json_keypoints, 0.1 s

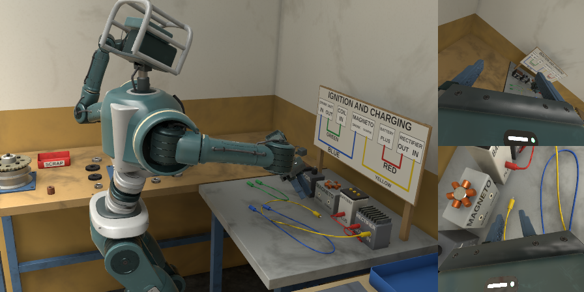R 555 -133 73, 35 -51 -79, -82 -57 0, 34. L 172 416 463, 96 -5 -29, 8 -91 41, 110. Base. Camera -214 -1315 732, 33 88 -34, 94 -34 3
{"right": {"points": [512.3, -72.3, 167.6, 576.6, -117.8, 73.2, 532.7, -148.5, 73.2]}, "left": {"points": [57.7, 422.1, 497.8, 177.2, 356.7, 489.8, 167.5, 474.7, 436.1]}, "base": [0.0, 0.0, 0.000]}

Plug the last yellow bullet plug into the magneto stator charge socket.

{"right": {"points": [524.6, -89.9, 145.1, 589.3, -134.3, 50.4, 545.6, -165.3, 50.3]}, "left": {"points": [57.8, 421.9, 497.8, 177.3, 356.6, 489.8, 167.5, 474.5, 436.1]}, "base": [0.1, 0.0, 0.000]}
